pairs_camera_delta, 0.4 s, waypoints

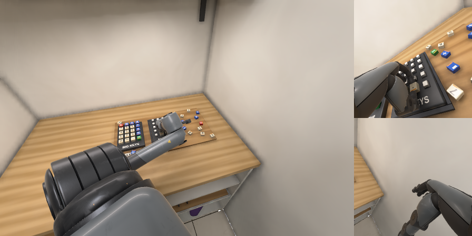R 340 60 232, 0 74 67, 77 -43 48, 96, tips 17 -13 122, 29 106 123, 6 107 125, -18 107 121. L -63 84 767, -3 71 70, 49 63 -61, 7, tips 17 -29 107, 25 -61 108, 6 -45 63, -14 -43 56. Base. Head 50 42. Camera 608, 0 -75 -66

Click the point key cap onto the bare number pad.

R: position x=+0 y=-1 z=+3 rotation rx=-0.3 ry=+0.4 rz=+0.3 | L: position x=+0 y=+5 z=+5 rotation rx=-0.7 ry=-0.2 rz=+0.1 grip=-7 thumb thumb_x=+2 thumb_y=-11 thumb_z=-4 index index_x=-1 index_y=+11 index_z=-6 middle middle_x=+0 middle_y=+0 middle_z=+0 ring ring_x=+0 ring_y=+0 ring_z=+0 | base forward=+0 left=+0 turn_left=+0.0
